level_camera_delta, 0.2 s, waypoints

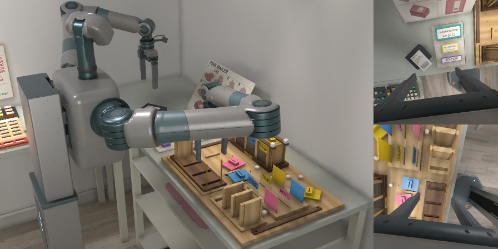R 84 875 1495, 0 100 1, -89 0 -46, 101. L -188 771 2009, 0 100 0, 46 0 -89, 128. Base. Camera 1040, -1 45 89, 100 1 0

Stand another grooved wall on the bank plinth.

R533507437499500500500 L500500500500500500500 B500500500
